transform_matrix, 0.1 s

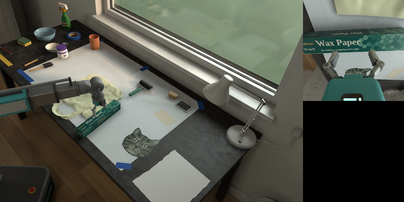R 668 242 82, 0 -1 -100, 60 80 -1, 70. Camera 921 -892 1196, 3 74 -67, 100 0 4
matrix: -0.799 0.601 -0.002 0.668 0.601 0.799 -0.005 0.242 -0.001 -0.006 -1.000 0.082; gripper: 0.070

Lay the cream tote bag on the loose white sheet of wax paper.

matrix: -0.799 0.601 -0.002 0.667 0.601 0.799 -0.005 0.258 -0.001 -0.006 -1.000 0.082; gripper: 0.039
